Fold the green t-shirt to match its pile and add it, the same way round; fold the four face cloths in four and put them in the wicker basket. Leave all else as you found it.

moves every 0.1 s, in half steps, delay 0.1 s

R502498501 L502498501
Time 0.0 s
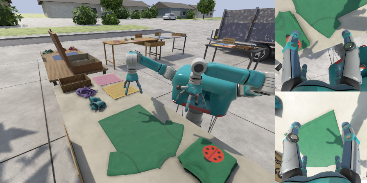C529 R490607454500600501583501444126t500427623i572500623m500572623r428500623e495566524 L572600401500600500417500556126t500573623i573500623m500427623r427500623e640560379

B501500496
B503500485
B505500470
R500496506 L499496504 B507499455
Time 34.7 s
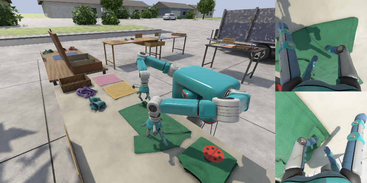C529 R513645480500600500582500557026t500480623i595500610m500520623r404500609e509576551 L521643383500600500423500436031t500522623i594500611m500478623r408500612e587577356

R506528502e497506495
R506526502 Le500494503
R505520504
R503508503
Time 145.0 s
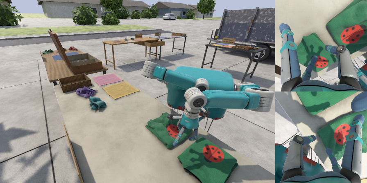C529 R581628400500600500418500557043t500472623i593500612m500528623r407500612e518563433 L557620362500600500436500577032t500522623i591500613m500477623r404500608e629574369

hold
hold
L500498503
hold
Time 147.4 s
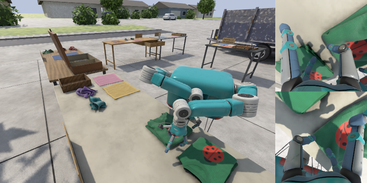C529 R578643402500600502426499567043t500472623i595500609m500528623r407500612e515569432 L550639369502600500430502572042t500528623i591500613m500472623r406500610e621584373

R502498501499504502500i503500497 L499498502500504500500
R502498501500510500500 L499498502499508502500r498500497
R502496501500518500500i503500496 L500498500499516502500
R502496501499524502500i502500498 L500496500500522503500
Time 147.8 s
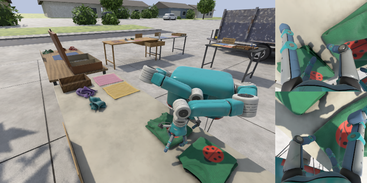C529 R578643402500600502430499571043t500472623i596500609m500528623r407500612e516569431 L550639369502600499434502575042t500528623i591500613m500472623r406500611e621584373

R502498501497528500500 L499496502502526501500r498500498
R502498501497530500500 L500498503502528501500r498500498
R502498501499532502500i502500498 L499498504500528503500r498500498
R504498501500528503500 L499498504500526503500r498500498
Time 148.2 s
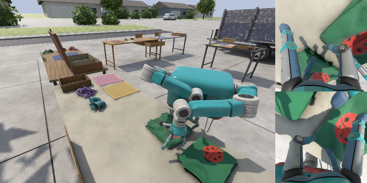C529 R578643402500600501447500585043t500472623i595500609m500528623r407500612e516568432 L549639369500600500450500587042t500528623i591500613m500472623r407500611e621584372

R504498498502524504500 L498500506503520503500r498500498
R505500497503520505500 L494504513505516504500r498500498
R507500495506518505500 L490508518505514507500r496500496
R508502494506516505500 L488512521505514507500
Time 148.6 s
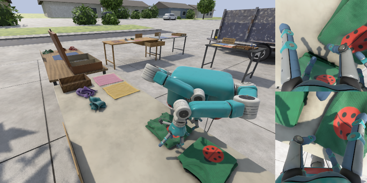C529 R579643401497600503463496593043t500472623i595500609m500528623r407500612e519567431 L548640371498600502464497593042t500528623i591500613m500472623r409500613e622585372

R508502494505514504500 L488512521506512505500
R507500495503510503500 L491510516505508504500
R504498498502506501500 L495504512503504503500
R504498501
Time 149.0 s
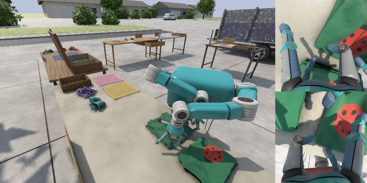C529 R581644400495600507472492596043t500472623i595500609m500528623r407500612e523567429 L546643374495600506471493596042t500528623i591500613m500472623r408500612e621588372

L499498504
R502498501
hold
L502498501
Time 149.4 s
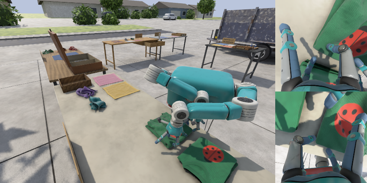C529 R581644400495600507472492596043t500472623i595500609m500528623r407500612e523567429 L545643375494600507472492596042t500528623i591500613m500472623r408500612e621588372

R500502503 L502502501
R500510503 L500508500
R499518502 L499518502
R497526503 L500526503
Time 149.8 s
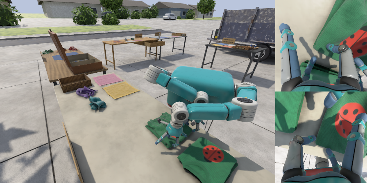C529 R581646400495600507472492596043t500472623i595500609m500528623r407500612e523568428 L545645375494600507472492596042t500528623i591500613m500472623r408500612e621589372

R499530504 L500528503
R499530504 L499526502
R499524504 L499524502
R499516504 L500518503
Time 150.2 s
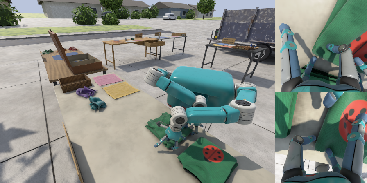C529 R580653400495600507472492596042t500472623i595500609m500528623r407500612e523572427 L545651375494600507472492596042t500528623i591500613m500472623r408500612e620592372

R500510503 L502508501
Rm500501500
hold
Rm500502501 Lt500501500
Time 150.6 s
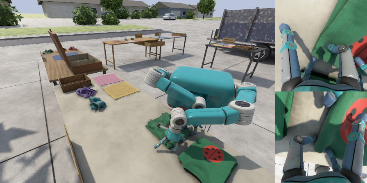C529 R580654401495600507472492596041t500472623i595500609m500527622r407500612e523573427 L545653375494600507472492596042t500527623i591500613m500472623r408500612e620594372

Rm500502501
Rt500504500i501500499m500497501 Lt500496500i505500496m500505500
hold
Rm500497501 Lm500505500
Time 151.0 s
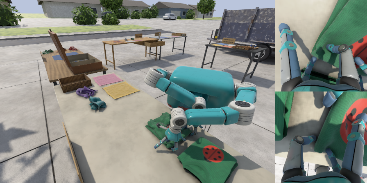C529 R580654401495600507472492596039t500474623i595500609m500526622r407500612e523573427 L545653375494600507472491596039t500526623i593500612m500474623r408500612e620594372

R500502500499500502500t500504500m500496500 Lt500496500m500506500
Rt500504500 Lt500495500m500506500
Rt500504500m500496500 Lm500506500
Rt500504501 Lt500495500m500506500
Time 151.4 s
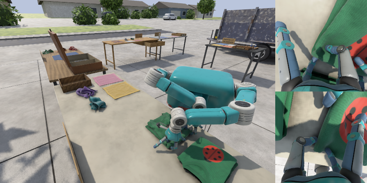C529 R580654401494600507472491596032t500479623i595500610m500524622r407500612e523573427 L545653375494600507472491596029t500522623i596500609m500480624r408500612e620594372

Rt500504501m500497501 L501502498t500495500m500506500
Rt500505500m500497501 Lt500495500m500506500
Rt500506500m500501501 Lt500499500m500507499
Rt500506499 Lm500507499
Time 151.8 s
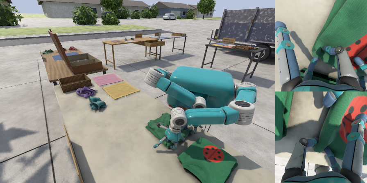C529 R580654401494600507472491596026t500483624i595500610m500522623r407500612e523573427 L545653375494600507472491596020t500519624i596500609m500486624r408500612e620594372

Rt500506499 Lm500507499
Rt500506499 Lm500507499
Rt500505500 Lm500507499
Rt500505500 Lm500508500
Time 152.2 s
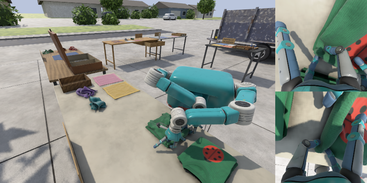C529 R580654401494600507472492596020t500490623i595500610m500524623r407500612e523573427 L545653375494600507472491596016t500520624i596500609m500491624r408500612e620594372

Rt500505500 Lm500509501
Rt500506499 Lm500510500
Rt500506499 Lt500492497m500514492r497500497
Rt500507499 Lt500483492i497500502m500523482r499500499
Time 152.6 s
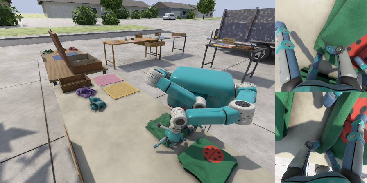C529 R580654401494600507472492596017t500494624i595500610m500524623r407500612e523573427 L545652375494600507472492596011t500521624i596500609m500497627r408500612e620594372

Rt500506499 Lt500477487i494500505m500530473r502500501
Rt500505497m500495499 Lt500479488m500528476r504500503
Rt500512492i499500501m500483494r499500499 Li495500504r504500503
Rt500518486i497500503m500473486r501500501 Li495500504r502500502
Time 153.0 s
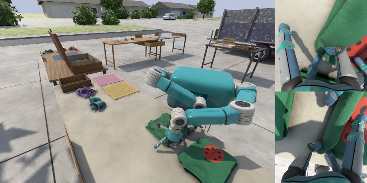C529 R580654401494600507472492596013t500498623i595500610m500524623r407500612e523573427 L545653375494600507472492596004t500517622i591500613m500499624r413500616e620594372

Rt500518486i494500505m500472484r504500503 Li494500504
Rt500516488i493500505m500475486r505500503 Li494500504
Ri494500505r505500503 Li496500502r501500500
Ri495500503r506500504 Li496500502r501500501
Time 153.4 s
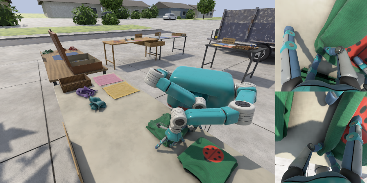C529 R580654401494600507472492596004t500502621i588500615m500519621r412500615e523573427 L545653375494600507472492596004t500517622i585500618m500499624r415500617e620594372

Ri495500503r506500503 Li496500502r503500502
Rr506500503 Li495500503r504500502
Ri495500503r506500503 Li495500502r501500501
Ri495500503r505500503 Lr501500500
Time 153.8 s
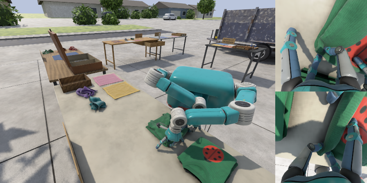C529 R580654401494600507472492596004t500502621i583500618m500519621r419500619e523573427 L545653375494600507472492596004t500517622i580500620m500499624r418500619e620594372

Rr505500502 Lr501500500
Li498500501r499500499
Rr502500501
hold
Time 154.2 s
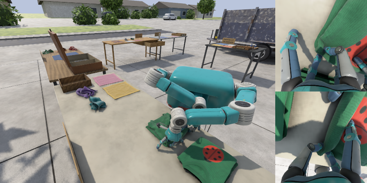C529 R580654401494600507472492596004t500502621i579500621m500519621r425500621e523573427 L545653375494600507472492596004t500517622i576500621m500499624r421500621e620594372

hold
hold
hold
hold
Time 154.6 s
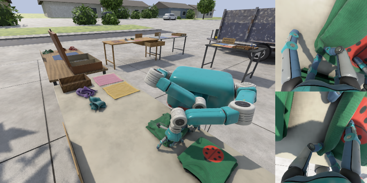C529 R580654401494600507472492596004t500502621i579500621m500519621r425500622e523573427 L545653375494600507472492596004t500517622i575500622m500499624r420500621e620594372

hold
hold
hold
hold
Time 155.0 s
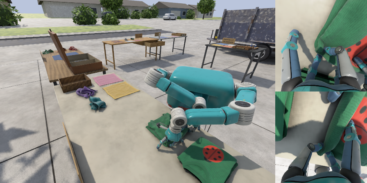C529 R580654401494600507472492596004t500502621i579500621m500519621r425500622e523573427 L545653375494600507472492596004t500517622i575500622m500499624r420500621e620594372

hold
R502488501 L503490500
R503476500502500501500 L503478500
R507460498 L503462500502500501500
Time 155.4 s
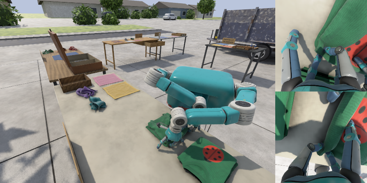C529 R580653401494600507472492596004t500502621i579500621m500519621r425500622e523572427 L545652375494600507472492596004t500517622i575500622m500499624r420500620e620593371

R507448498502500501500 L506448500
R507444498502500501500 L506444500502500501500
R505446497503500503500 L506446500502502501500
R505456497e509476508 L504456498503500503500
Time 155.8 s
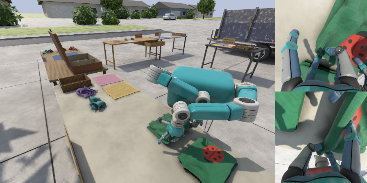C529 R581643400493599508472490596004t500502621i579500621m500519621r425500622e524568428 L546642375493599508472490596004t500517622i575500622m500499624r420500620e622589371

R506468500 L503468500
R503482500 L502482501
hold
hold
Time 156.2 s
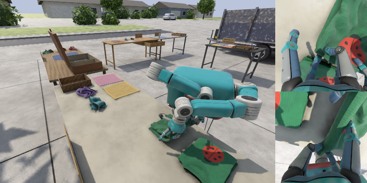C529 R582637399492599509473489596004t500502621i579500621m500519621r425500622e526564429 L546636374492599509472489595004t500517622i575500622m500499624r420500620e623585371

hold
hold
hold
hold
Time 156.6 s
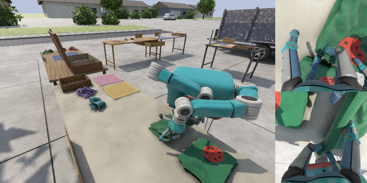C529 R582637399492599509473489596004t500502621i579500621m500519621r425500622e526564429 L546636374492599509472489595004t500517622i575500622m500499624r420500620e623585371

hold
hold
R502494501 L502494501
R502490501502500501500 L502488501
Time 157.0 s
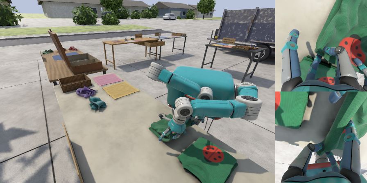C529 R582637399492599509473489596004t500502621i579500621m500519621r425500622e526564429 L546636374492599509472489595004t500517622i575500622m500499624r420500620e623585371

R503480500 L502478501502500501500
R504472501504500501500 L503472503503500503500
R504462501504500501500 L503462503505500504500
R507454501505500504500 L504454501505500504500
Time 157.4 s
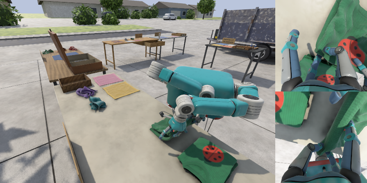C529 R582633399491599512473486595004t500502621i579500621m500519621r425500622e527563429 L547632374491599511472487595004t500517622i575500622m500499624r419500620e624584370

R507444501506500505500 L506444500505500504500
R507438501506500505500 L507436501506502505500
R507434501506500505500 L507432498506500505500
R507430504506500505500 L508430499506500505500
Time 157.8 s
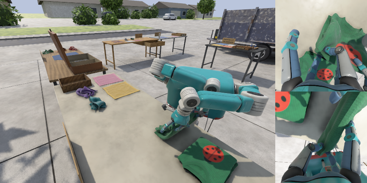C529 R583621399488598516473482595004t500502621i579500621m500519621r425500622e530559431 L548620374488598515473482595004t500517622i575500622m500499624r419500620e625579370

R506428505506496505500 L510428501506496505500
R505422507508492506500 L511422499508492506500
R506418508508490506500 L511418496508490506500
R505418509508488506500e536462520 L513416497506490505500
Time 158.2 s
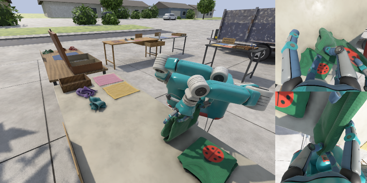C529 R584605399483596520471476593004t500502621i579500621m500519621r425500622e535553433 L550604374483597520470476592004t500517622i575500622m500499624r419500620e628573371

R504422508508488506500e544452529 L514422496506490505500
R504432508506490505500e544456529 L515432494508488506500
R503450505505486507500e540468523 L516448490508484506500
R500466503505480507500e534478518 L517466486505480504500
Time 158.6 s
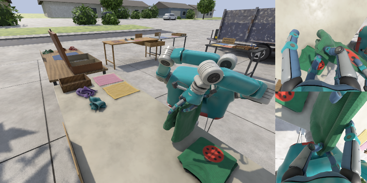C529 R585589401477595523464470588004t500502621i579500621m500519621r425500622e544544438 L553588372477594523464469588004t500517622i575500622m500499624r419500620e630566372

R498476499503474505500e528482516 L520476483502476504500
R495480496502470504500e521484515 L524480478502470504500
R491484495502468504500e511490509 L529484472502466504500
R488486493502466504500e502496504 L531486466502466504500
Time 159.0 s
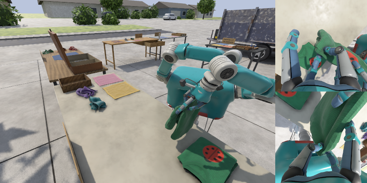C529 R584585400469593520448466579003t500502621i579500621m500519621r425500622e550540442 L557583368470593520448466578004t500517622i575500622m500499624r419500620e637564369

R485488490502466504500e502494507 L534488463502468504500
R485490490502468504500e504490511 L534490463503468503500
R482492490502468504500e499492507 L534492463503468503500
R481494489502468504500e492498504 L531494463502468504500
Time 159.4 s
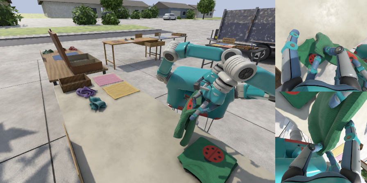C529 R580583398463592513432463563003t500502621i579500621m500519621r425500622e551538443 L564582359463592513431463562004t500517622i575500622m500499624r419500620e647563365

R480496483500468506500e493500499 L529496462500468506500
R481496476501470508500 L527496462501470508500
R480496470499472510500 L527496462499472510500
R478498464499472510500e505502497 L525498458499472510500
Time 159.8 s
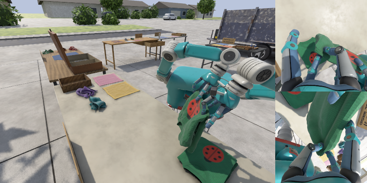C529 R575582393456590505421458545003t500502621i579500621m500518621r425500622e550538443 L570581350456590504420459545004t500517622i575500622m500499624r419500620e656563363

R476498457501470508500e511500499 L522498456501470508500
R477496452501470508500e508508494 L520496457499470507500
R474498450499470510500e502512488 L518496457498470509500
R473498448498470509500 L515498458499472510500
